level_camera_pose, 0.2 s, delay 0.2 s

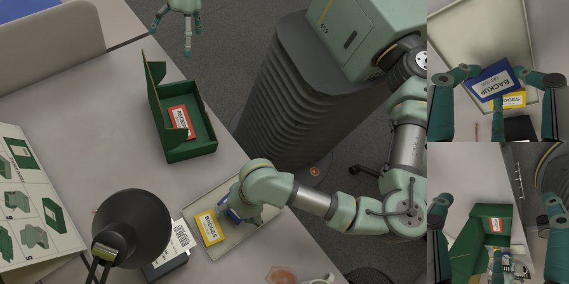R -4 741 703, -7 95 -29, 97 0 -24, 142, tips 0 -82 146, 71 41 147, -71 41 147. L 179 860 222, 0 100 0, 70 0 -71, 59, tips 0 36 146, 33 -19 146, -34 -19 146. Base. Camera 1660, 12 89 44, 99 -13 0
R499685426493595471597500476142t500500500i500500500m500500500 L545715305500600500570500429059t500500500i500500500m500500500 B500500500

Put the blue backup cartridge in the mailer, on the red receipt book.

Rt500501500 L544703308500600500570500428044t500490497i484508495m518508495
